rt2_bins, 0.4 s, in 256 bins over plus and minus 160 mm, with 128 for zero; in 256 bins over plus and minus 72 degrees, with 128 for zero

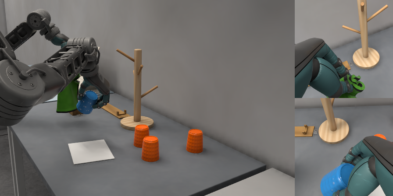R 429 -133 963, -19 57 -80, 90 -22 -37, 44, tips 13 15 125, 21 74 125, 3 75 126, -12 65 121. L 458 76 1045, -2 -34 -94, -100 5 0, 2, tips 16 -33 125, 22 -51 126, 4 -49 126, -12 -47 122. Base. Camera 7 -1094 1262, 55 79 -27, 82 -56 2

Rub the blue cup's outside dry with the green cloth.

0 118 104 108 103 113 164 177 128 128 128 128 128 128 128 128 128 128 128 128 128 128 128 128 128 128 255 128 128 128 128 128 128 128 128 128 128 128 128 128 128 128
